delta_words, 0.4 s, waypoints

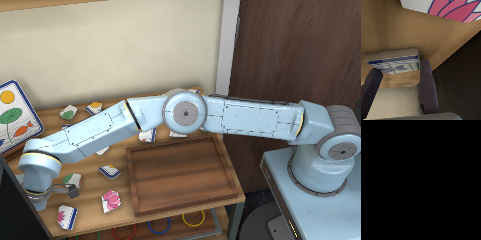R -375 776 401, -36 89 -29, 63 0 -78, 54. Base. Camera 1648, 0 73 69, 100 1 0

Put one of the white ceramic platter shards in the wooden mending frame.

R right 2 up 20 cw 1 close 4 B500500500
